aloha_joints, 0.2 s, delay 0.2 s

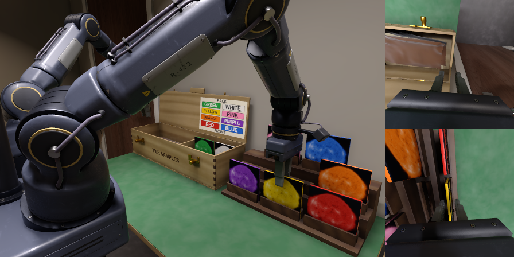R joints 31 45 23 83 -44 57 -79, 526 -349 110, 0 0 -100, -100 0 0, 24. L joints 3 42 -30 72 8 51 -28, 585 413 188, 21 0 -98, 0 100 0, 28. Torso joints 573. Base. Camera -38 -610 412, 66 71 -25, 73 -68 -3
[0.046, 0.735, -0.518, 1.253, 0.131, 0.883, -0.489, 0.25, 0.535, 0.789, 0.397, 1.455, -0.764, 0.987, -1.381, 0.22, 0.573, 0.000, 0.000, 0.000]

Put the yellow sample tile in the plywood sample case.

[0.046, 0.735, -0.518, 1.253, 0.131, 0.883, -0.489, 0.25, 0.530, 0.790, 0.397, 1.453, -0.763, 0.989, -1.378, 0.16, 0.573, 0.000, 0.000, 0.000]
